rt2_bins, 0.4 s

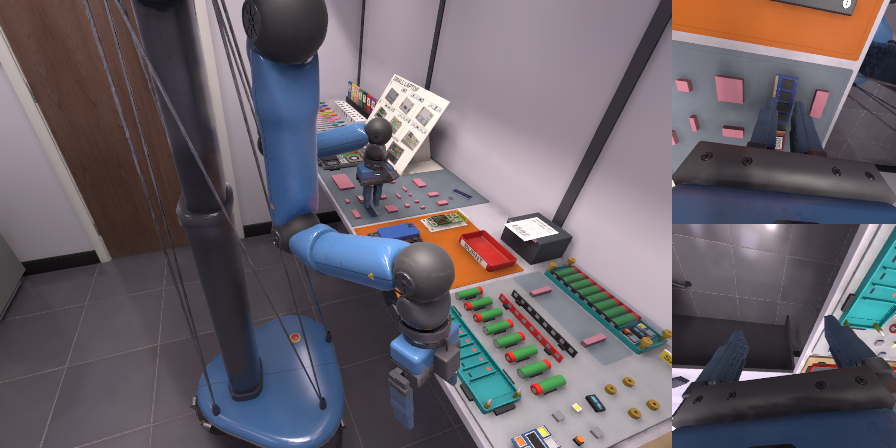R 241 -532 88, 12 -23 -97, 89 46 0, 94. L 341 84 43, 1 0 -100, -100 -9 -1, 20. Base. Camera 33 -763 602, 18 79 -59, 98 -21 3

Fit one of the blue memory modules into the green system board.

0 128 128 128 128 128 128 0 128 128 126 128 128 128 200 128 128 128
